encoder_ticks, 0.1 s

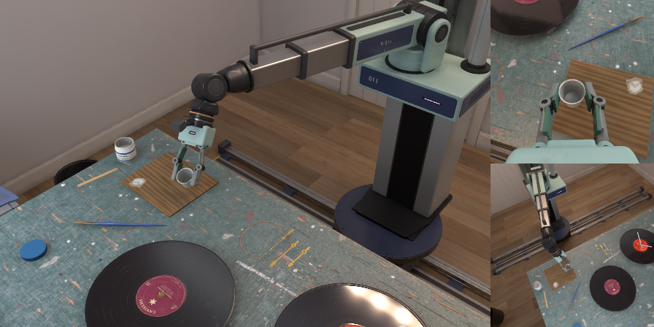R joints 14 92 137 137 23 -59 143, 902 -132 59, 61 19 -77, 29 -96 0, 41. Torso joints 613. Camera 1501 662 879, -56 -55 -62, -68 73 -3
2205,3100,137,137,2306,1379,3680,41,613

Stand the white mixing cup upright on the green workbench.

2180,3060,112,112,2515,1491,3484,36,613
